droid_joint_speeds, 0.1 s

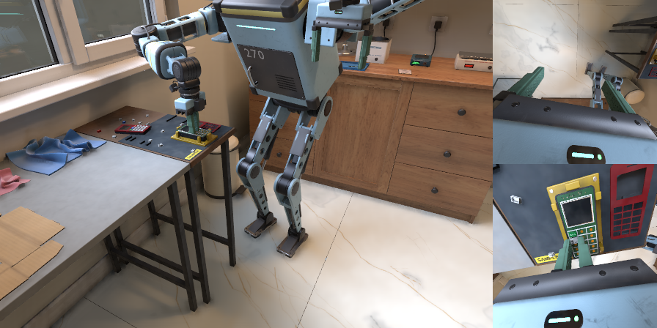R joints 109 22 -96 104 -100 83 -20, 450 -52 809, -1 0 -100, -97 -22 0, 13. L joints 32 117 13 117 122 -92 30, 366 415 1093, 0 0 -100, 0 -100 0, 110. Torso joints 386. Base. Camera 1106 766 1288, -64 -56 -52, -65 76 -3

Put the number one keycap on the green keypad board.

[-0.02, 0.00, -0.01, -0.01, -0.02, -0.01, 0.00, 0.89, 0.00, 0.00, 0.00, 0.00, 0.00, 0.00, 0.00, 0.00, 0.000, 0.000, 0.000, 0.00]
